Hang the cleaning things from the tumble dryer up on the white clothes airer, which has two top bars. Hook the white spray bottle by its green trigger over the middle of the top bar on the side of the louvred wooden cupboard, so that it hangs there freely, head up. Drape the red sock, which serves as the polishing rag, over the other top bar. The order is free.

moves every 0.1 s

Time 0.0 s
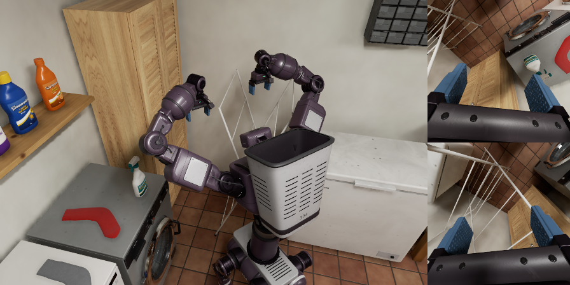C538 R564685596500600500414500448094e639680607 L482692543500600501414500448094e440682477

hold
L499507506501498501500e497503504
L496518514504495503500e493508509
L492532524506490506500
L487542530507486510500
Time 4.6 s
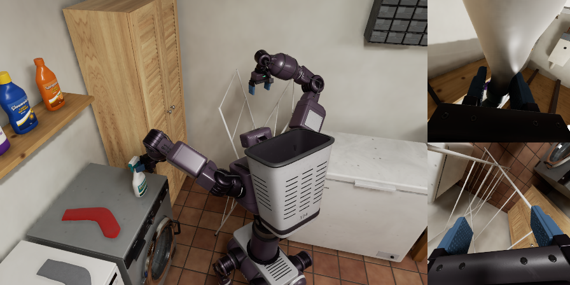C538 R564685596500600500414500448094e639680607 L387779548423500437563501423033e431713522

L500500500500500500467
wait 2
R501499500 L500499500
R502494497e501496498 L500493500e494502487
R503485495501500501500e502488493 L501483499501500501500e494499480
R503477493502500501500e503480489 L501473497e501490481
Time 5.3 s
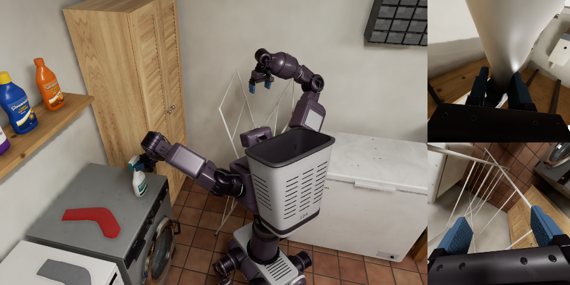C538 R564682595500600501414500448094e639678605 L387776548423500437563501423033e429713518

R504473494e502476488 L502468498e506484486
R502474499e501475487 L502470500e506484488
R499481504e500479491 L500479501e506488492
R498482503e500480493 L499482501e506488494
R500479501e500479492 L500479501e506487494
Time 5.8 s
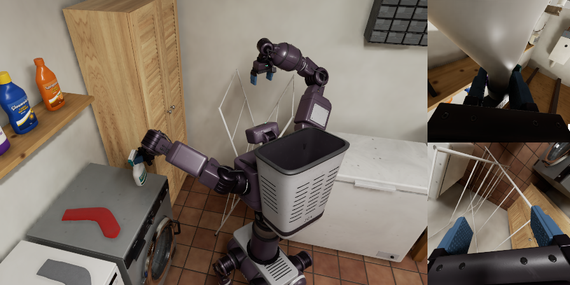C538 R564669594500600502414501448094e640666599 L388762547423500437563501423037e432705512

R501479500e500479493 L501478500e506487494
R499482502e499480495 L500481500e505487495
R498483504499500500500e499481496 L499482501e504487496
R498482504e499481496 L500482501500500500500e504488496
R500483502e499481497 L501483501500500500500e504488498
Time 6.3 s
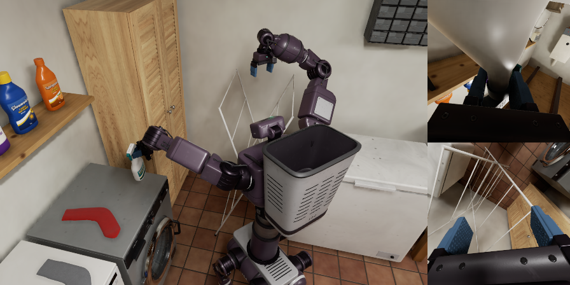C538 R564658595500600501415500448094e639655596 L387752548423500437563501423036e435698510

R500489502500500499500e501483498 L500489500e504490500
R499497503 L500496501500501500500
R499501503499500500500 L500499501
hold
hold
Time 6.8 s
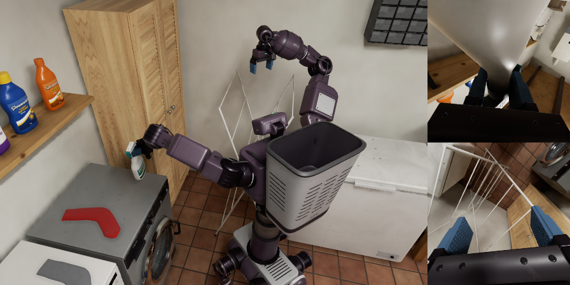C538 R563656597501600500415500448094e640651596 L387750548422500437563500422036e436696510

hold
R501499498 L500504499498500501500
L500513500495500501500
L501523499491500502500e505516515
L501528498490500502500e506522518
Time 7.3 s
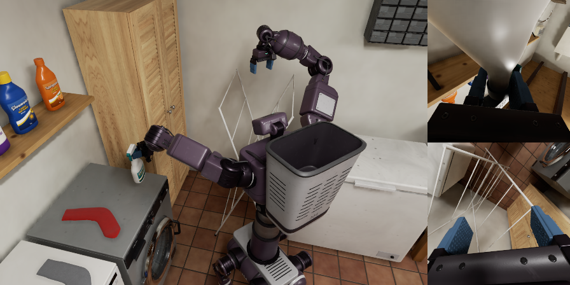C538 R563655596500600500415500448094e640650596 L387755548422493437563495422036e437701514

L501532498492500502500e505528516
L501532499494500501500e504529512
L501527500e504523510
L501519499499500500500e502517506
L501508499
